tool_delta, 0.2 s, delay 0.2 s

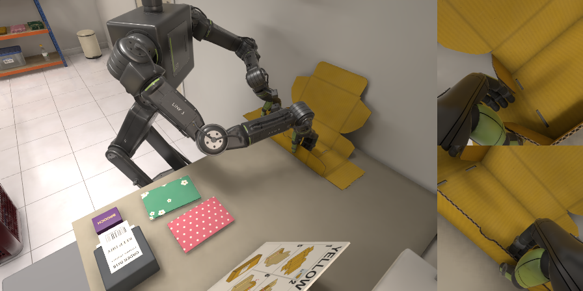R 308 624 665, -9 99 -10, 73 13 67, 0, tips 16 36 124, 20 50 125, 4 48 123, -12 45 121, -28 49 109. L 235 617 868, -5 99 -9, -87 -9 -48, 47, tips 14 -15 124, 21 -77 125, 4 -76 126, -13 -77 121, -28 -79 109. Base. Camera 1460, 0 67 74, 100 0 0

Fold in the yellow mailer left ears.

R500498510501501500500t502521492i500489496m500499500r501498499l500501500 L557489504490497487496t502496500i500499500m500500500r500500500 B500500500
